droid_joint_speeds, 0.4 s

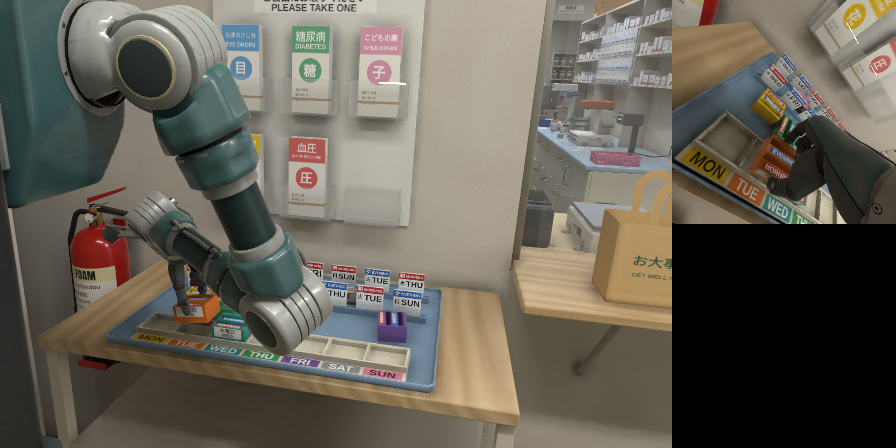R joints 12 21 -56 117 -14 -91 55, 395 -15 83, 0 -15 -99, 100 -1 0, 35, tips 15 12 124, 15 80 125, 6 45 63, -10 43 56, -22 42 51. Torso joints 833. Base. Camera -476 -450 527, 94 17 -28, 19 -98 3

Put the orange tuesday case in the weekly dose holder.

[-0.02, -0.04, -0.01, -0.18, -0.07, 0.12, 0.07, 0.80, 0.000, 0.000, 0.000, 0.000, 0.000, 0.000, 0.000, 0.000, 0.000, 0.000, 0.000, 0.000, 0.000, 0.000, 0.000, 0.000, 0.000, 0.000, 0.000]
